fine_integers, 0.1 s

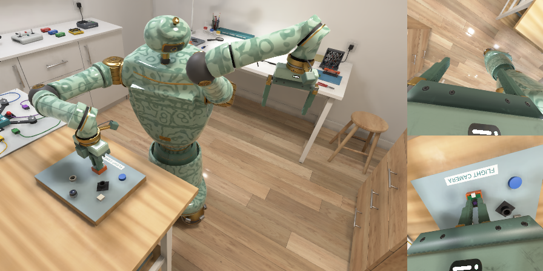R 526 -101 62, -9 -4 -100, 28 96 -6, 13. L 338 459 328, 0 0 -100, 0 -100 0, 110. Base. Camera 1012 351 694, -76 -14 -63, -26 96 9
52604,-10078,6158,-4348,-30272,806,1265,33794,45942,32785,-31406,-6,9,11000,0,0,0

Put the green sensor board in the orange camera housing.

52549,-10039,5899,-4380,-30485,637,935,33789,45946,32786,-31405,-5,-3,11000,6,10,5
